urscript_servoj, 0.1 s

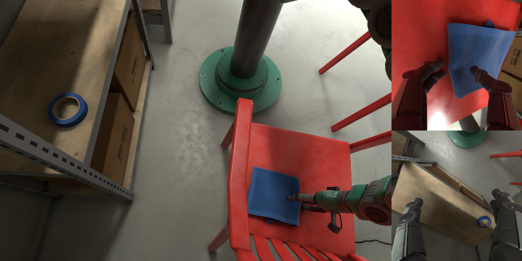R joints -21 9 -4 24 8 19 -88, 533 0 910, 0 0 -100, -30 95 0, 126, tips 0 -75 146, 12 74 147, -12 74 147. L joints 55 33 21 10 26 21 34, 207 797 460, 34 -22 -92, 77 -49 40, 49, tips 0 35 148, 12 -32 149, -12 -30 149. Camera 567 764 1226, -13 -38 -91, -95 31 1
servoj([-0.3605, 0.1515, -0.0664, 0.4257, 0.1436, 0.3286, -1.5332]) # right
rq_move(0) # right
set_thumb([0.000, -0.075, 0.146]) # right
set_index([0.012, 0.074, 0.147]) # right
set_middle([-0.012, 0.074, 0.147]) # right
servoj([0.9598, 0.5707, 0.3683, 0.1748, 0.4611, 0.3655, 0.5902]) # left
rq_move(156) # left
set_thumb([0.000, 0.035, 0.148]) # left
set_index([0.012, -0.032, 0.149]) # left
set_middle([-0.012, -0.030, 0.149]) # left

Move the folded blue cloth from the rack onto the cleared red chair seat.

servoj([0.9588, 0.5655, 0.3762, 0.1738, 0.4418, 0.3711, 0.5933]) # left
rq_move(74) # left
set_thumb([0.000, 0.054, 0.146]) # left
set_index([0.012, -0.052, 0.147]) # left
set_middle([-0.012, -0.053, 0.147]) # left
